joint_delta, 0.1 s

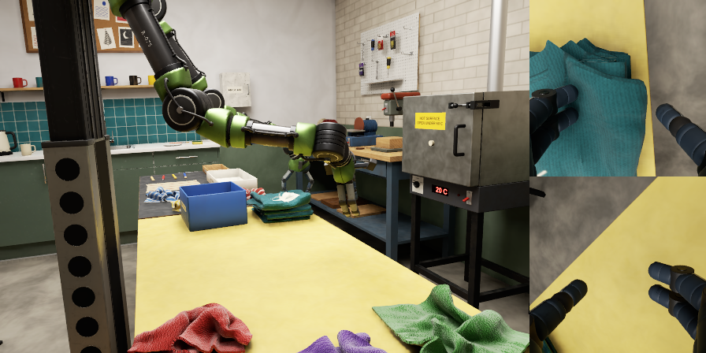R joints 17 17 65 63 -71 80, 640 -247 964, 31 25 -92, -40 -84 -36, 56, tips 0 -37 146, 12 36 147, -12 36 147. L joints 15 25 45 17 -40 150, 615 350 876, -12 1 -99, 99 -8 -12, 72, tips 0 45 146, 12 -44 147, -12 -44 147. Torso joints 836. Base. Camera 270 -1244 1227, 13 98 -17, 99 -14 -4

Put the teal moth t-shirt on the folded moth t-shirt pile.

R500500500500500500499t500500500i500500500m500501500 L500502485506515492501t500499500m500500500
